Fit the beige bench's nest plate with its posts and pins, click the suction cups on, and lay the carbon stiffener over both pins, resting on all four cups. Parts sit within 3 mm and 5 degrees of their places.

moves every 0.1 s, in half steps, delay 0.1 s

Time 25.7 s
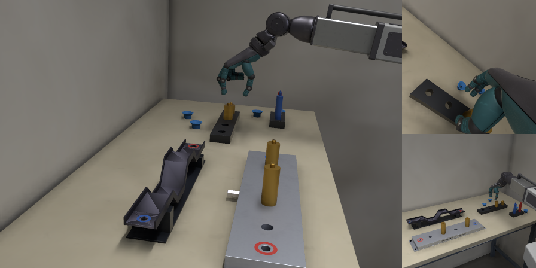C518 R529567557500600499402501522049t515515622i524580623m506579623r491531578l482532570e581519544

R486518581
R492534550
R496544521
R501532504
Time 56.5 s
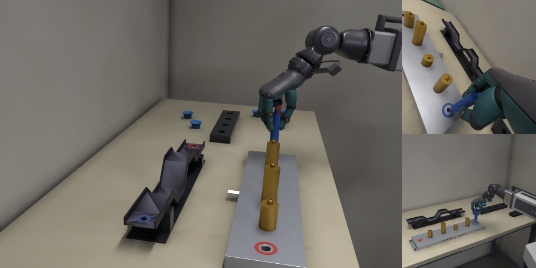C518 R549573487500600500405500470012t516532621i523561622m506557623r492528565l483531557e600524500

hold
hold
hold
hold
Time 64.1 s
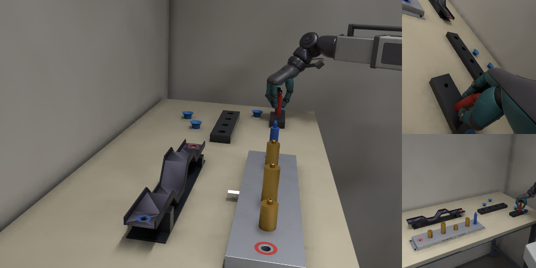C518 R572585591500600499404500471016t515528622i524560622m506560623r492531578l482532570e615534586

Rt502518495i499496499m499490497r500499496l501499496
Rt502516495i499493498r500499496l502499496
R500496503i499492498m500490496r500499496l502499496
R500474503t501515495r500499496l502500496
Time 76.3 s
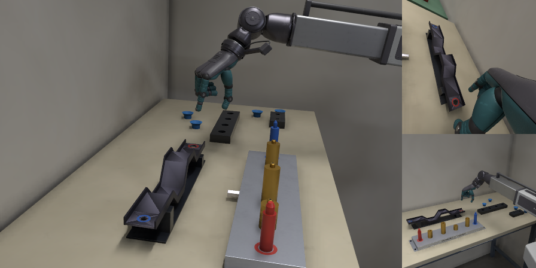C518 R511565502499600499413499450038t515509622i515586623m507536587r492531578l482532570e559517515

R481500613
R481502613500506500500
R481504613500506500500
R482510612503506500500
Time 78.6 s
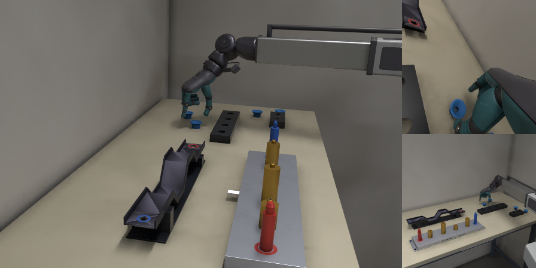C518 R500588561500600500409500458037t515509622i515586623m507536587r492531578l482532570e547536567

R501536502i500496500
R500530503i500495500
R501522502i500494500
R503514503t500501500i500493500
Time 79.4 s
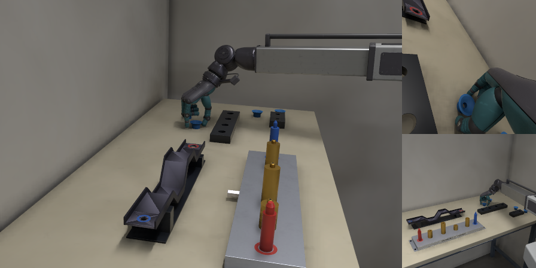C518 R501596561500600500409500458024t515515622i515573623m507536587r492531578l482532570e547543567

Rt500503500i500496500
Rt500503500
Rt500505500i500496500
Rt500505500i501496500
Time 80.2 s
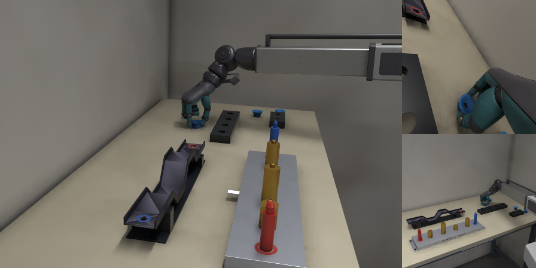C518 R501596561500600500409500458014t515523622i516566623m507536587r492531578l482532570e547543567

Rt502519494i503481495m500498496r500499496
Rt502519494i503482495m500498496r500499496l501499496
R501494502m500498496r500499496l501500496
R500472500i502485496m500498496r500499496
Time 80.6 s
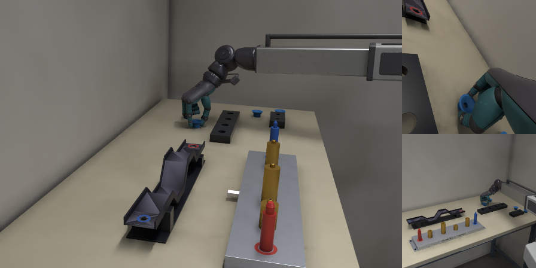C518 R501596561500600500409500458008t515525621i516562622m507534583r492530574l483531566e547543567

R502444496m500499496r500499496l501500496
R511422478m500499496r500499496l501500496
R517412458m500499496r500499496
R524422434t503518495m500499496r500499496l500500497
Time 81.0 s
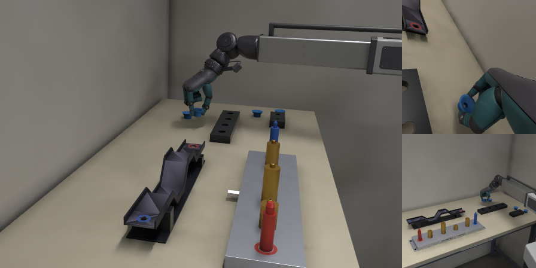C518 R502584558500600500409500458006t515526621i517561622m507532577r492529569l484531560e548535565

R530438417m500499496r500500496
R534454406
R537468399m500500497r500500497
R537478399
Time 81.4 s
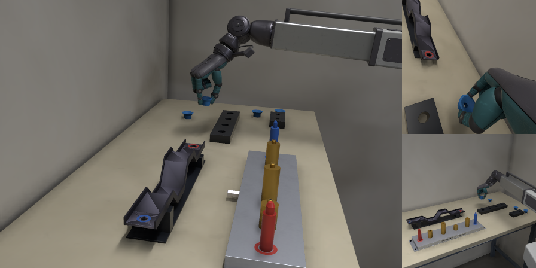C518 R508572540500600500409500458006t515526621i517561622m507531573r492529565l483531557e555523550

R538486397497500500500
R537492396m500501498r499501498
R537496396
R537498396
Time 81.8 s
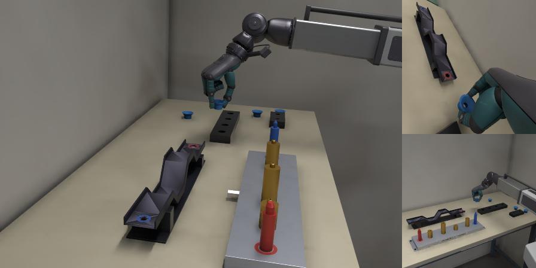C518 R516569518500600500409500459006t515526621i517561622m507532570r492529564l483531557e563521531

R538498395
R538498395
R537500396t504518495l501500500
R537500396
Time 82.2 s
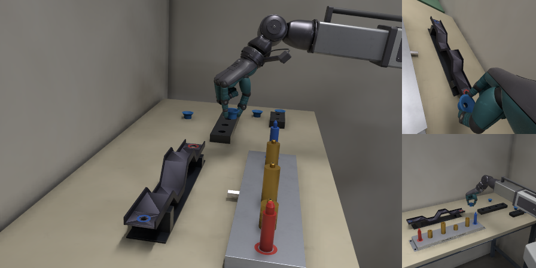C518 R524569496500600500409500459006t515526621i517561622m507532570r492529564l483531557e572520512

R537500396
R537500396498500501500
R537500396
R538500395
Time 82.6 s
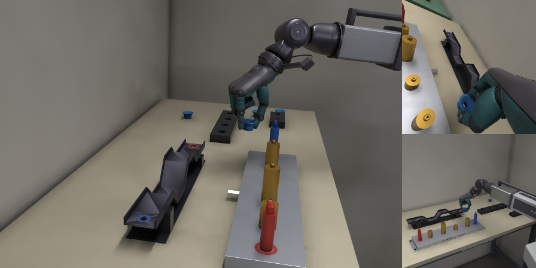C518 R531569473500600500409500459006t516526622i517561622m507532570r492529564l483531556e579521493

R538502397
R533512407
R527526422
R516542453
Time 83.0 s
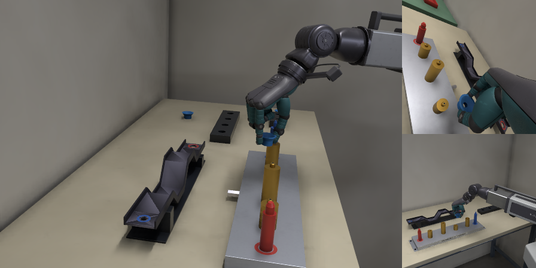C518 R538570455499600500409500459006t516526622i517561622m507532570r492529564l483531556e587522476

R507550484
R500534500
R500512503
hold
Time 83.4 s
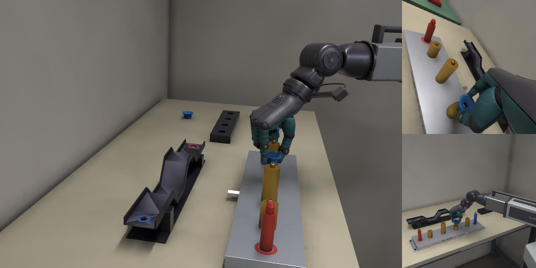C518 R540579448500600500409500459006t516526622i517561622m507532570r492529564l483531556e589529470

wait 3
R498498504
hold
R498498504
hold
hold
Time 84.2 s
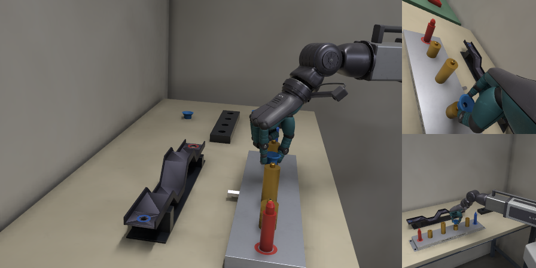C518 R540579448500600500409500459006t516526622i517561622m507532570r492529564l483531556e588529471

hold
R501500502500500503500
R501504502499500506500
R501508502499500506500
R501510502
R501510502
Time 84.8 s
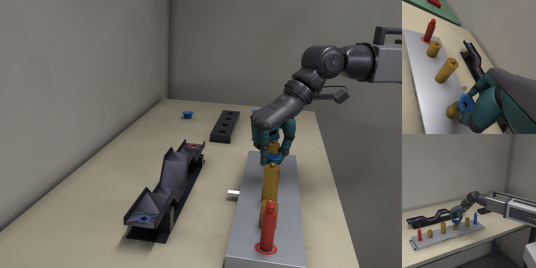C518 R540580448497600500409497459006t516526622i517561622m507532570r492529564l483531556e590530471

R500510503
R500510503
R500512503
R500500503
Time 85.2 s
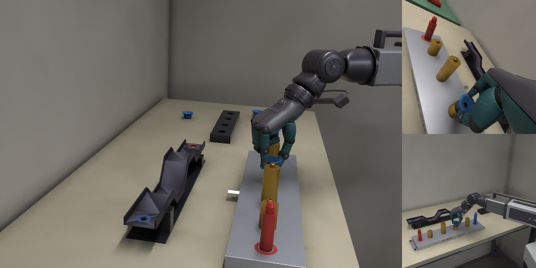C518 R541582448496600500409497459006t517525622i517561622m507532570r492529564l483531556e590532471

hold
hold
hold
R498498501
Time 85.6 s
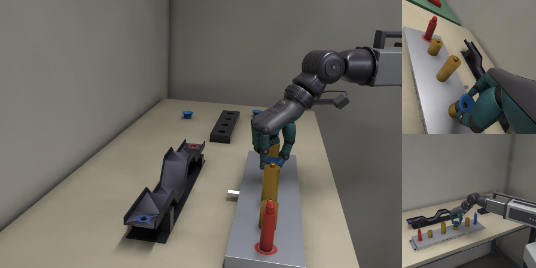C518 R541582448496600500409497459009t517524622i516563622m507532570r492529564l483531556e590532471

hold
Rt500509498i500491498
Rt497487500i499503500
hold
Rt498489500
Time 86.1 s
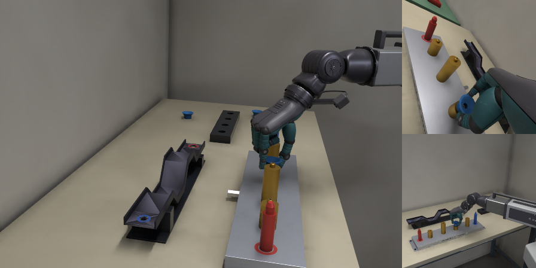C518 R540582448496600500409497459014t515519622i516564622m507532570r492529564l483531556e590532471

Rt499492499i501504500
Ri502504500
Rt499498499i502504500
Rt499500500i502505500
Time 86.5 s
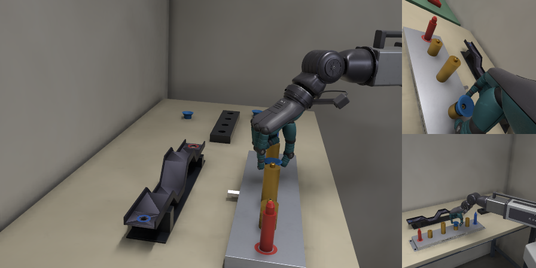C518 R540582448496600500409497459027t514509622i517568622m507532570r492529564l483531556e590532471

Ri503505500
hold
hold
R500484503i501500500
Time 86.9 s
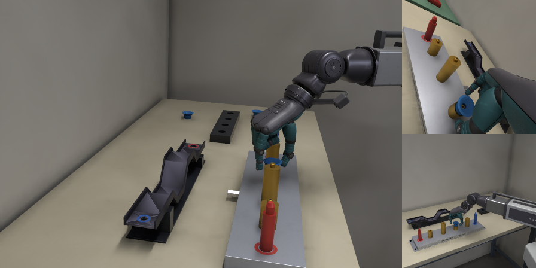C518 R540582448496600500409497459029t513509622i520574622m507532570r492529564l483531556e590532471

R501472504
R503474507502500493500
R506482511503500487500
R505490509
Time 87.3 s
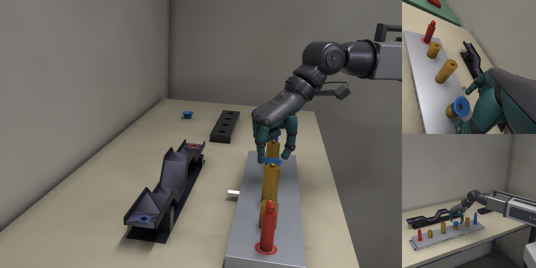C518 R541577449499600501409500459029t513509622i521574622m507532570r492529564l483531556e590528471

hold
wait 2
Rt502513500i501492500
Rt504530499
Rt505532498i501492500
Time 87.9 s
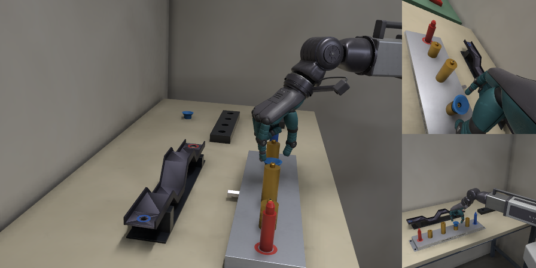C518 R542577449502600501409502459026t513511622i521572623m507532570r492529564l483531556e589526471

Rt503523498i500492499
Ri500492499
Ri499492499
Rt500501500i499492498
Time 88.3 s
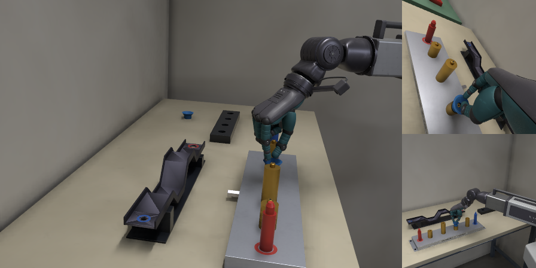C518 R542577449502600501409502459000t517542620i522561622m507532570r492529564l483531556e589526471

Ri499493498
hold
hold
R498502501
R498506501
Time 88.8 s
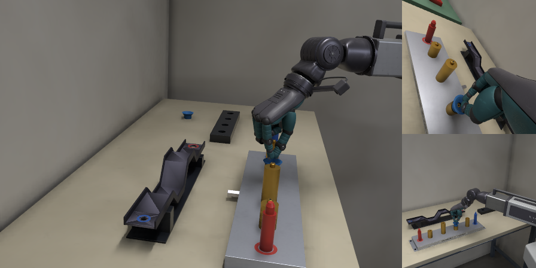C518 R542577449502600501409502459000t517542621i521554621m507532570r492529564l483531556e589526471

R498510501
R498510501
R500510503
R500512503
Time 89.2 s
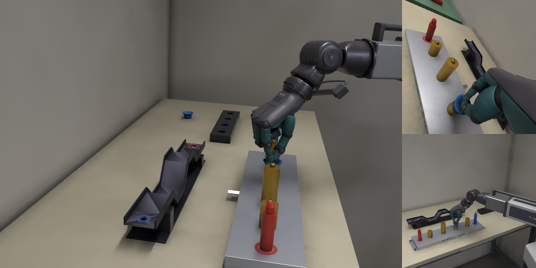C518 R541579449502600501409502459000t517542621i521554621m507532570r492529564l483531556e589528471

R500512503
R500514503t500502500i500497500
R500518503t500503500i501495499
R500522503t499504499i501494498
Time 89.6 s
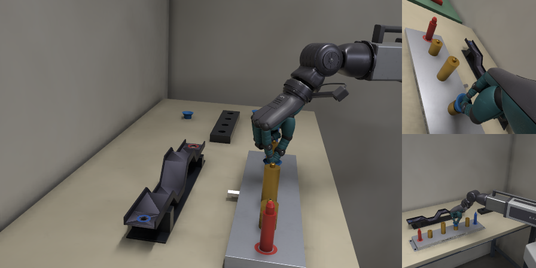C518 R542580449501600501409502459000t518542621i521552620m507532570r492529564l483531556e589529471

R498526501t498505499
R498500501t497506499
Rt497507499i499496498
Rt498504499i498498499
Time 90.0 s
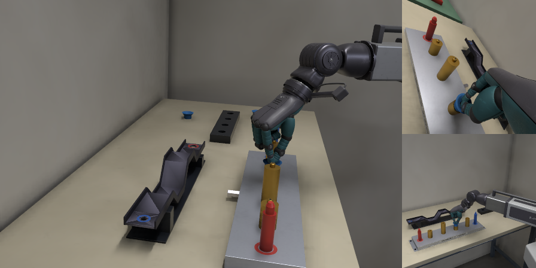C518 R541579449502600501409502459000t517542622i522552620m507532570r492529564l483531556e588529471

Rt500504498i499500500
Rt501502499
hold
R500496503t498495501i496504501m499504517r499502514l499501514
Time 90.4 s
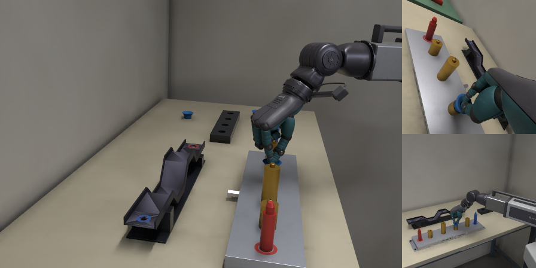C518 R541579449502600501409502459000t517542621i521552620m507533570r492529564l483531556e588529471

R501474504t498492501i495509502
R502448512t499489500i495511502
R504430537t499488500i496512502r500501503
R504428566t500488500i498511501
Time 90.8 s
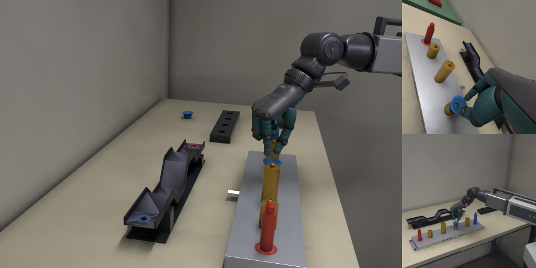C518 R542572450502600501409502459001t515533622i516562622m506536586r491531578l482532569e589524471

R507446592499502498500t500488500i499511500
R508468606t500489500i500511500
R509486611502504499500t500488500i500512500
R509494613t500488500i500512500
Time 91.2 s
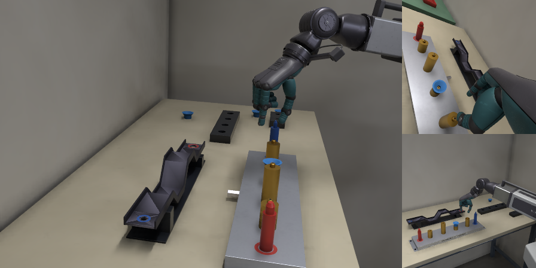C518 R543563469502600500409502460022t515519622i515576623m506537587r491531578l482532570e591515485

R509498613500502500500
R509500616500502500500
R508500615501504502500
R509500613
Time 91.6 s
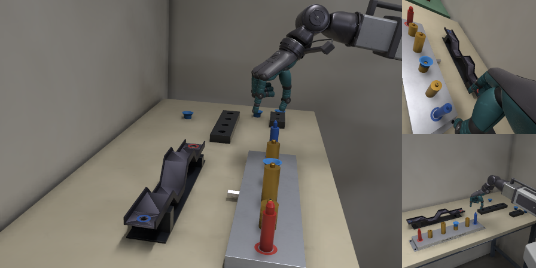C518 R545562493502600500408502461036t515510622i515585623m506537587r491531578l482532570e593515504

R509500613502504499500
R510500615
R509500613
R509500613500502500500
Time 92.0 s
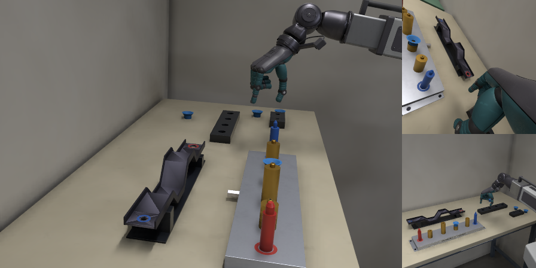C518 R547562516502600500407502463037t515509622i515585623m506537587r491531578l482532570e595515522

R508500615500504500500
R509500616
R510500615503504500500
R509500613503504500500
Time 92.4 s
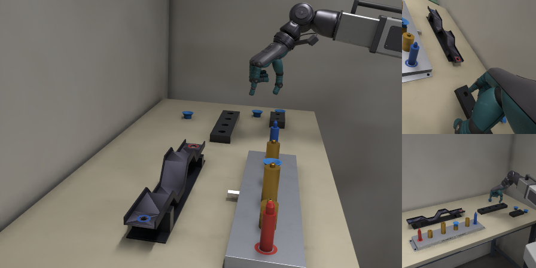C518 R549562536501600500406501465037t515509622i515585623m506537587r491531578l482532570e596515542

R511502612
R509504613500502500500
R509508613500504500500
R509512613
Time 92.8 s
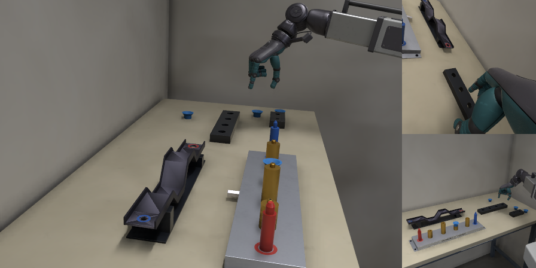C518 R551563563501600500406501467037t515509622i515585623m506537587r491531578l482532570e597515561

R511520612503504500500
R509528611
R510538605
R507550597500502500500
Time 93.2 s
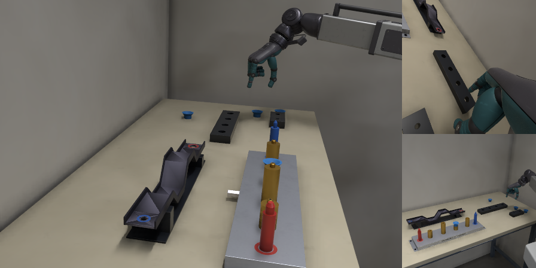C518 R553567586501600500405501469037t515509622i515585623m506537587r491531578l482532570e598518580

R507568582
R506580565
R503576539501502502500
R501562517
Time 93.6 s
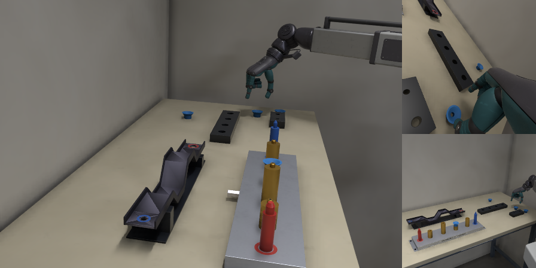C518 R555582601501600500405500470037t515509622i515585623m506537587r491531578l482532570e598529596

R502534506
R500510503502500499500
hold
R500500500
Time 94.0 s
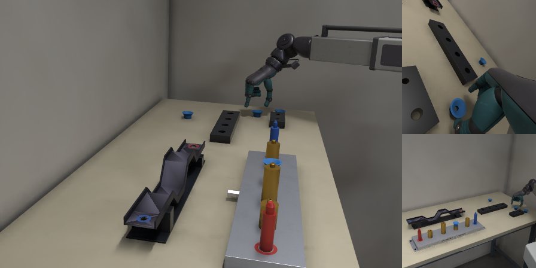C518 R555588602500600500405501470037t515509622i515585623m506537587r491531578l482532570e598536597

hold
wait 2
R501502502
hold
R500500500
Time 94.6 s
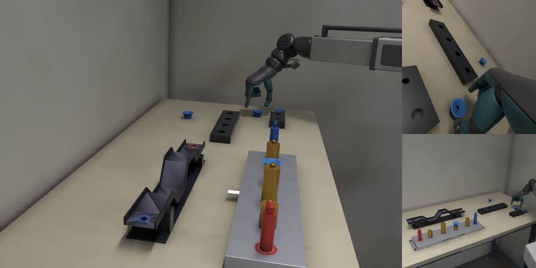C518 R555588602501600500405501470037t515509622i515585623m506537587r491531578l482532570e598536597

hold
Rt500501500i500499500
R500510500t500504500i500496500
R500524500t500505500i500495500
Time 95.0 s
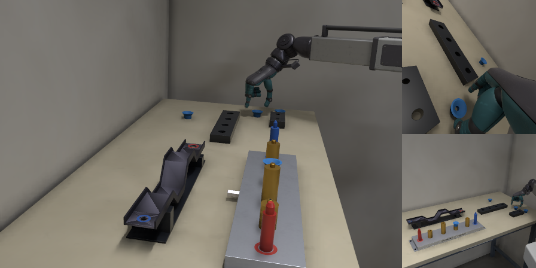C518 R555588602501600500405501470036t515510622i515585623m506537587r491531578l482532570e598536597

R500530500i500493500
R500528500t500502500i500493500
R500524500i500494500
R501518502t500502500i500494500
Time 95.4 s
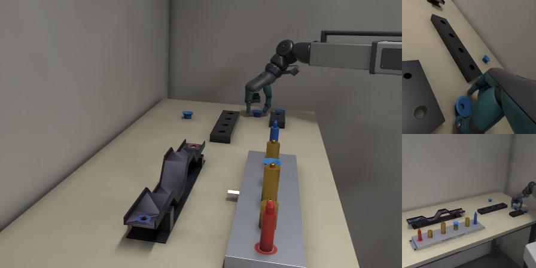C518 R555594602501600500405501470027t515514622i515577623m506537587r491531578l482532570e598541597

R500510503t500503500
Rt500504500i500496500
Rt500504500i500497500
Rt500504500i500497500
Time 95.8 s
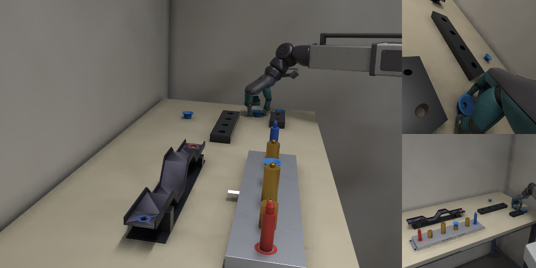C518 R555596602501600500405501470021t515517622i516571623m506537587r491531578l482532570e598543597

Rt500504500i500497500
Rt500505500i500496500
Rt500505500i500496500
Rt500501500i500499500
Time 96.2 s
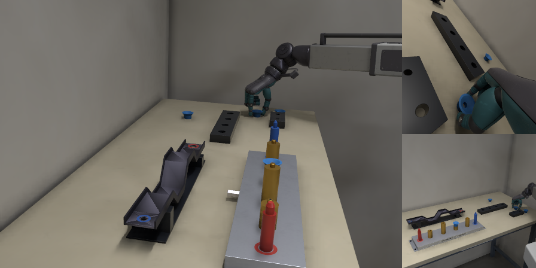C518 R555596602501600500405501470016t515522622i516568623m506537587r491531578l482532570e598543597

Rt501508498i501492499m500499498r500500498l501500500
Rt501515496i502485497m501498496r500499496l501499497
Rt502520494i503480495m501498496l502499496
Ri502482495m501498496r500499496
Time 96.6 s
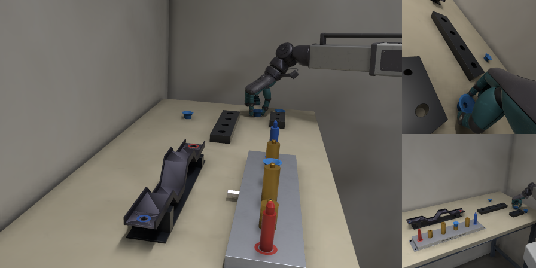C518 R555596602501600500405501470011t515524622i516565623m506535584r491531576l482531568e598543597

Rt502522493i502482495m500498496r500499496l502500496
R500484500i502484496m500498496r500499496l501500496
R500456497t503521494i502485496m500499496r500499496l501499496
R498428488m500499496r500499496l501499496
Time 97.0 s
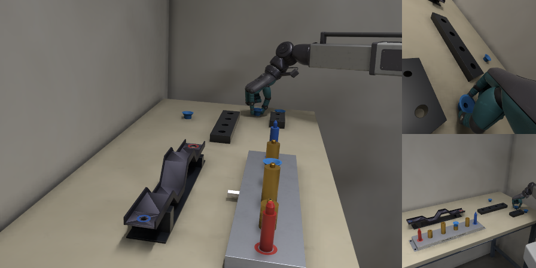C518 R555594602501600500405501470007t514525621i516562622m507533579r492529572l483531563e598542597

R497410474500502500500t504520494m500499496r500499496
R495408453m500499496r500499496l500500498
R492416432500502500500i502486496m500499496r500499496l500501498
R490432418498504501500
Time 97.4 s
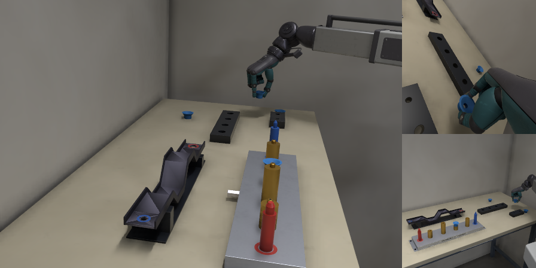C518 R554576595500600501404501471007t514525622i516561622m507532574r492528568l484530559e599528591

R489446406498504501500t504521493m500500497r500500496l500501499
R488460399497504500500
R487468395499504498500
R486476393500504500500m500501498r500501498
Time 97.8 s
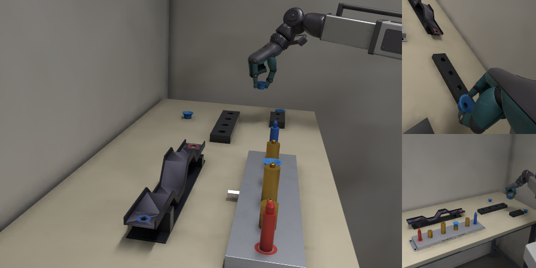C518 R552566577500600501404501474006t515525621i516562622m507532572r492528566l483531557e598518574

R487482392498504501500
R487488392
R487492392497504500500
R487494392
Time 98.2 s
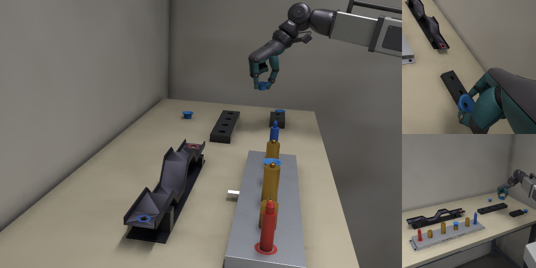C518 R549562552500600501403501477007t515526621i516562622m507533570r492529565l483531557e598515554

R486496390498504501500
R486498390498504501500
R487500392498504501500
R489500391498504501500
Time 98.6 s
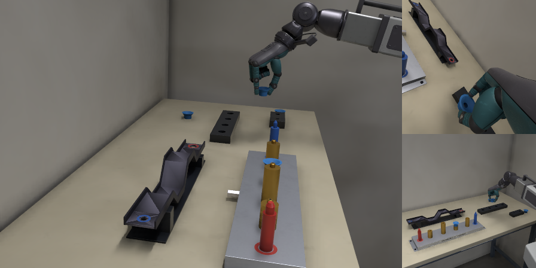C518 R546561528500600501402500480007t515526621i516562622m507533570r492529565l483531557e597514534

R488500389498504501500
R486500390499504498500
R487500392499504498500
R487500392498504501500
